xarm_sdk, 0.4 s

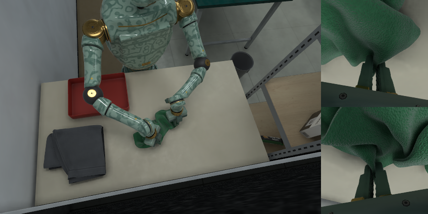R 639 -114 34, 24 27 -93, -73 68 0, 6. L 580 29 34, 28 0 -96, 3 100 1, 8. Base. Camera 836 -250 1136, -32 19 -93, 38 92 6
right.set_servo_cartesian([639.4, -113.8, 33.7, 179.7, 21.2, -133.0])
right.set_gripper_position(45)
left.set_servo_cartesian([580.1, 28.5, 33.5, 179.5, 16.1, 178.2])
left.set_gripper_position(59)
base.move(0.0, 0.0, 0.0)

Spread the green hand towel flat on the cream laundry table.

right.set_servo_cartesian([635.3, -118.9, 64.7, 179.9, 22.8, -135.0])
right.set_gripper_position(43)
left.set_servo_cartesian([579.8, 44.8, 61.0, 179.9, 17.7, 179.6])
left.set_gripper_position(52)
base.move(-0.1, 0.0, 0.0)
